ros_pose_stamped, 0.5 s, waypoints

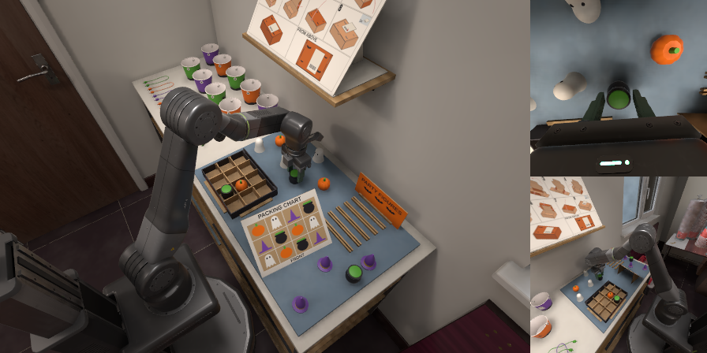R 614 86 58, 0 0 -100, 0 -100 0, 51. Base. Camera 184 -447 883, 31 55 -78, 84 -54 -4
pose: {position: {x: 0.6144, y: 0.0856, z: 0.0577}, orientation: {x: 1.000, y: 0.000, z: 0.002, w: 0.001}}
gripper: {position: 0.0505}
base: {forward: 0.0000, left: 0.0000, turn_left: 0.000}

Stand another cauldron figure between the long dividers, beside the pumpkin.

pose: {position: {x: 0.6085, y: 0.0900, z: 0.0738}, orientation: {x: 1.000, y: 0.000, z: 0.002, w: 0.001}}
gripper: {position: 0.0359}
base: {forward: -0.0003, left: -0.0002, turn_left: 0.000}
